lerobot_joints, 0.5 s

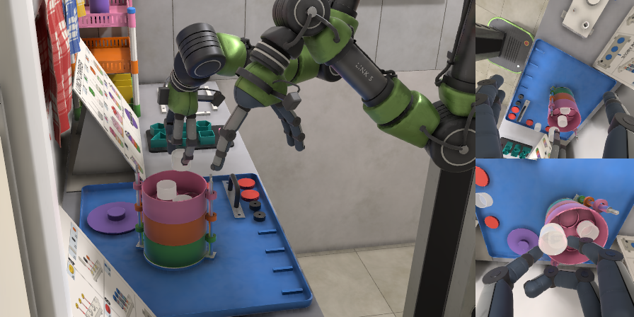R joints -32 21 87 -42 -111 -82, 558 -9 213, 13 5 -99, -21 98 2, 9, tips 0 -25 145, 12 24 148, -12 -22 98. L joints -9 -2 136 -20 -97 -158, 441 200 306, 0 0 -100, 93 37 0, 126, tips 0 79 143, 12 -78 144, -12 -79 144. Torso joints 755. Base. Camera 660 1103 761, -18 -87 -45, -98 19 2
{"right_j1.pos": -31.9, "right_j2.pos": 21.5, "right_j3.pos": 87.3, "right_j4.pos": -41.9, "right_j5.pos": -110.7, "right_j6.pos": -82.2, "right_grip.pos": 7, "right_thumb_x.pos": 0.0, "right_thumb_y.pos": -24.9, "right_thumb_z.pos": 145.5, "right_index_x.pos": 11.5, "right_index_y.pos": 24.2, "right_index_z.pos": 148.4, "right_middle_x.pos": -11.5, "right_middle_y.pos": -22.0, "right_middle_z.pos": 97.7, "left_j1.pos": -9.4, "left_j2.pos": -2.4, "left_j3.pos": 136.0, "left_j4.pos": -19.7, "left_j5.pos": -97.4, "left_j6.pos": -157.7, "left_grip.pos": 100, "left_thumb_x.pos": 0.0, "left_thumb_y.pos": 79.3, "left_thumb_z.pos": 143.2, "left_index_x.pos": 11.5, "left_index_y.pos": -78.1, "left_index_z.pos": 144.1, "left_middle_x.pos": -11.5, "left_middle_y.pos": -78.8, "left_middle_z.pos": 144.4, "t1.pos": 755.5, "forward.pos": 0.0, "left.pos": 0.0, "turn_left.pos": 0.0}

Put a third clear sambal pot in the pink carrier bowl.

{"right_j1.pos": -35.8, "right_j2.pos": 21.7, "right_j3.pos": 79.3, "right_j4.pos": -39.7, "right_j5.pos": -107.6, "right_j6.pos": -73.4, "right_grip.pos": 0, "right_thumb_x.pos": 0.0, "right_thumb_y.pos": -22.8, "right_thumb_z.pos": 145.6, "right_index_x.pos": 11.5, "right_index_y.pos": 19.7, "right_index_z.pos": 147.4, "right_middle_x.pos": -11.5, "right_middle_y.pos": -22.2, "right_middle_z.pos": 98.0, "left_j1.pos": -9.4, "left_j2.pos": -2.3, "left_j3.pos": 136.0, "left_j4.pos": -19.6, "left_j5.pos": -97.4, "left_j6.pos": -157.7, "left_grip.pos": 100, "left_thumb_x.pos": 0.0, "left_thumb_y.pos": 79.6, "left_thumb_z.pos": 143.1, "left_index_x.pos": 11.5, "left_index_y.pos": -79.0, "left_index_z.pos": 144.2, "left_middle_x.pos": -11.5, "left_middle_y.pos": -79.0, "left_middle_z.pos": 144.2, "t1.pos": 755.5, "forward.pos": 0.0, "left.pos": 0.0, "turn_left.pos": 0.0}
